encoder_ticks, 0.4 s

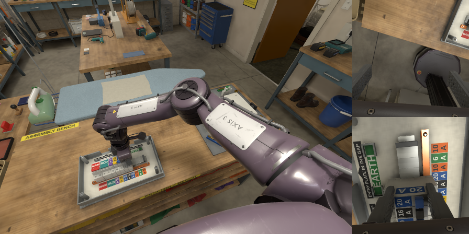R joints 83 -9 -116 56 -65 8 68, 502 65 943, 0 0 -100, -100 -1 0, 44. L joints 5 128 -7 117 -69 32 132, 366 431 1221, 0 0 -100, 22 -98 0, 110. Torso joints 885. Base. Head -21 49. Camera 127 -25 1593, 62 -23 -75, -35 -94 0
2998,1948,725,2691,1309,2140,2824,44,2100,3504,1966,3383,1261,2416,3550,110,885,0,0,2048,1814,2602

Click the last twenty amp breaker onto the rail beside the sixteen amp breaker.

2973,1929,708,2645,1322,2147,2806,34,2081,3506,1977,3371,1264,2419,3548,110,883,0,0,2048,1814,2602
